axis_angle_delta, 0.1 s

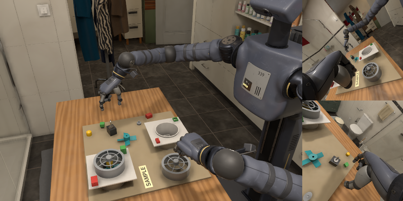R 642 -308 116, 0 0 -100, 98 18 0, 48, tips 15 4 124, 15 90 125, 6 44 74, -10 40 66, -21 39 60. L 509 172 178, 4 -45 -89, -7 89 -46, 0, tips 21 -44 80, 18 -46 124, 6 -44 74, -10 -40 66, -22 -39 60. Base. Camera 837 703 757, -31 -79 -52, -93 37 -2

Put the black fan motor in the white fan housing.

right position: 0.6 1.7 0.0; gripper: 3.4; thumb: 0.0 1.3 0.0; index: 0.0 -1.2 0.0; middle: 0.0 0.0 -0.2; ring: 0.0 0.0 -0.2; little: 0.0 0.0 -0.2
left position: 0.0 0.0 0.0; thumb: 0.0 0.0 0.0; index: -0.1 -0.1 0.1; middle: 0.0 0.0 0.1; ring: 0.0 0.0 -0.1; little: 0.0 0.0 0.0
base: 0.0 0.0 0.0
